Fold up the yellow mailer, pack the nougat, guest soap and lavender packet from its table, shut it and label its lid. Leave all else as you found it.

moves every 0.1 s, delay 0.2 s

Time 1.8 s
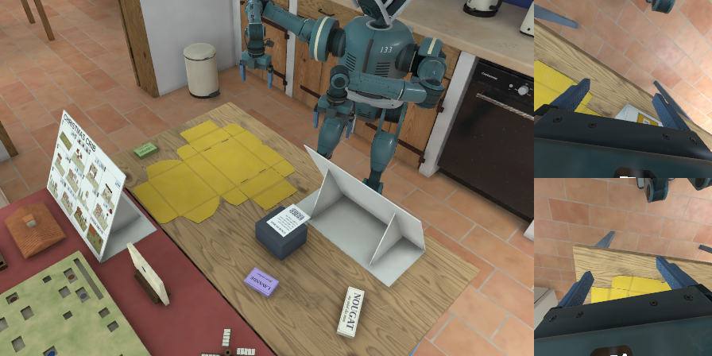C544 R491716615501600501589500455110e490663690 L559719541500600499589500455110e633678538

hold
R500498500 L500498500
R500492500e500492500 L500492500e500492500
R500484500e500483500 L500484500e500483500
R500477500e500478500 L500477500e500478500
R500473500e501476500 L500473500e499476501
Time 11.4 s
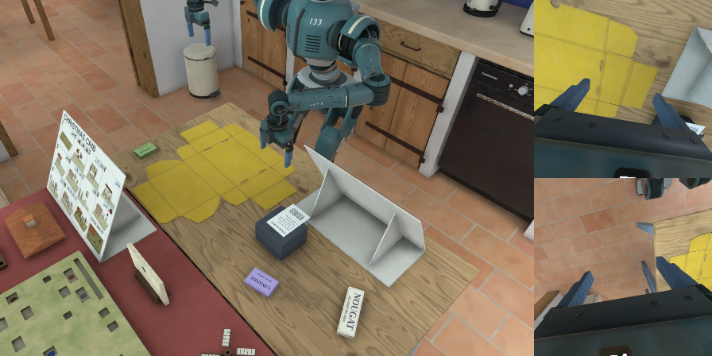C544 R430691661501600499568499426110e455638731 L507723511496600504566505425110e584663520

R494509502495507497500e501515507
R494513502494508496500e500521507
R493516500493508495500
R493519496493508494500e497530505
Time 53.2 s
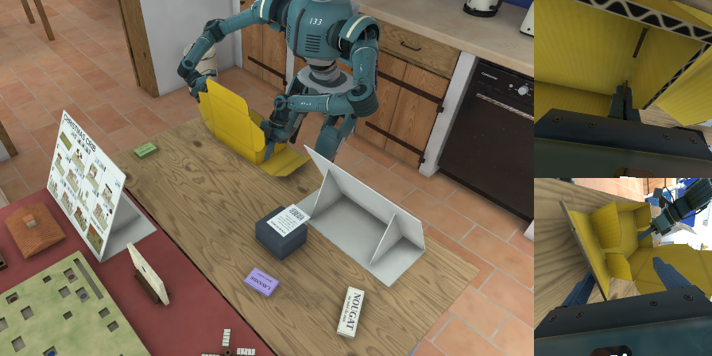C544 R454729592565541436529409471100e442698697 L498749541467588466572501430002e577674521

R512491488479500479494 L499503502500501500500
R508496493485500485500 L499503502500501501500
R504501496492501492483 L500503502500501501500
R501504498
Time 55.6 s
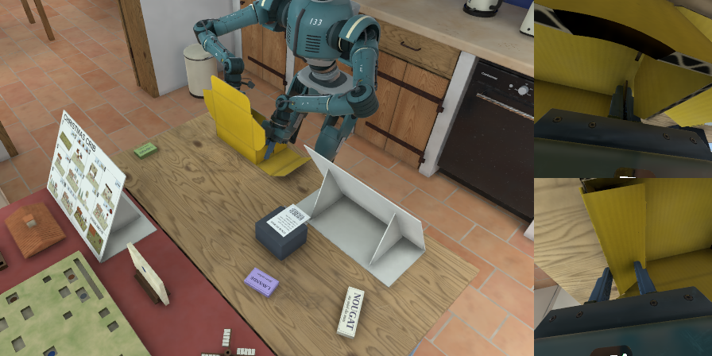C544 R463739583482596480572499430037e437682659 L498750541464586464571500430002e576675521

R498510502507499507490e505497484
R497511502498499503489
R497513502490499498490
R497515503488499497490
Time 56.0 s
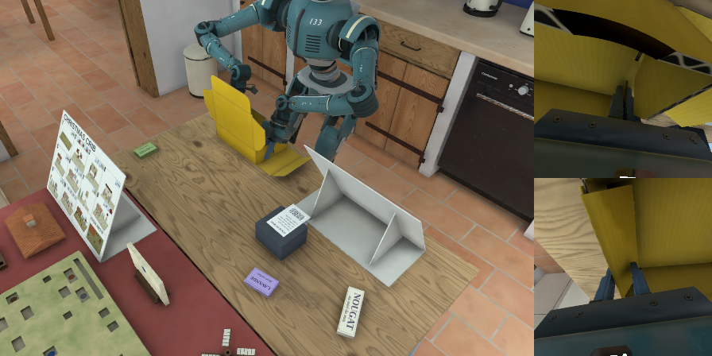C544 R462741584471595487571512430025e438681655 L498750541464586464571500429002e576675521

R497515503491499499490
R497515503495499501491
R498515502497499502500
R498516502498499502500
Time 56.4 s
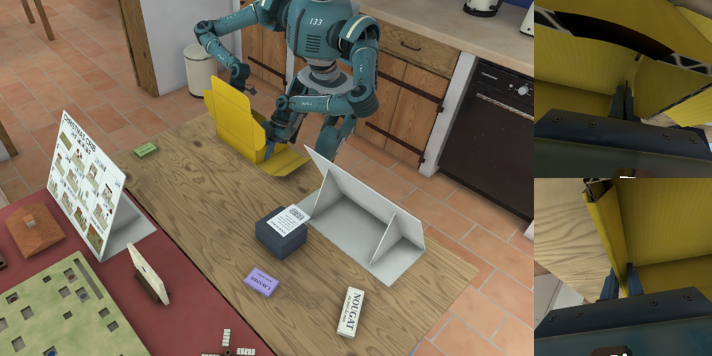C544 R461744585472592472571500430012e436684663 L498750541464586464571501429002e576675521

R498515502498500502500
R498516502498500503497
R497517501498499503500
R496520500499499502497
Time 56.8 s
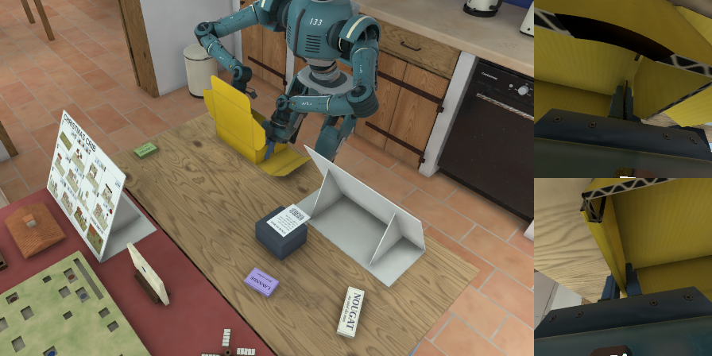C544 R461746585468589467571499430011e436686664 L498750541463586464571501429002e576675521

R496520500499499501500
R497517500499499500500
hold
hold
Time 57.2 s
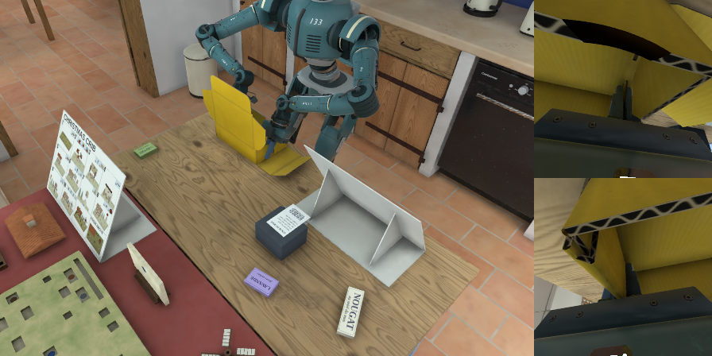C544 R460749584464586465571501429010e437688665 L498750542463586464571501429002e576675521

hold
hold
hold
hold
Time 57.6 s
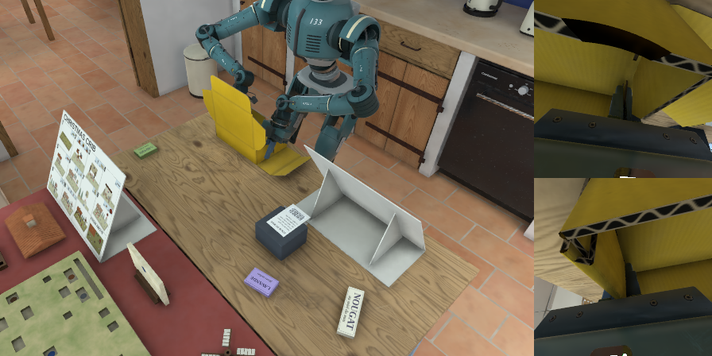C544 R460750584464587465571501429010e437689664 L498750542463586464571501429002e576675521

R498515501
R498518501
R498520501
R498520501
